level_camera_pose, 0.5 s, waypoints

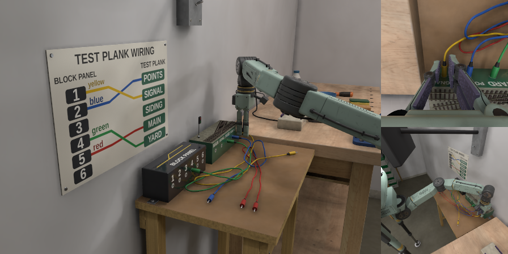R 205 391 1282, 0 100 0, -42 0 -91, 17. Base. Camera 1304, 0 28 96, 100 0 0
R551598570500600500458500409017 B500500500

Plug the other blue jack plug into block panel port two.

R552593569500600500458500409033
